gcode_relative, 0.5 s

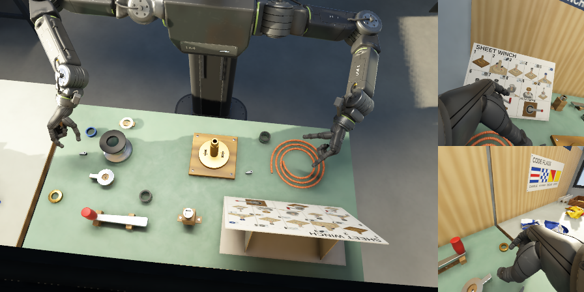R 485 -402 959, 52 33 -78, 52 -85 -1, 25, tips 13 13 105, 13 65 105, 5 36 62, -8 34 56, -18 33 50. L 447 352 981, 21 -79 -57, -97 -26 0, 60, tips 13 11 103, 13 -88 104, 5 -37 62, -8 -33 56, -18 -33 50. Camera 840 64 1819, -41 0 -91, -9 100 4

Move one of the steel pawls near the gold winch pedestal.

T1 G91 G1 X-61.1 Y-29.9 Z-82.6 A-2.4 B3.8 C-12.9 S24.6
T2 G91 G1 X0.0 Y0.0 Z0.0 A0.0 B0.0 C0.0 S60.3
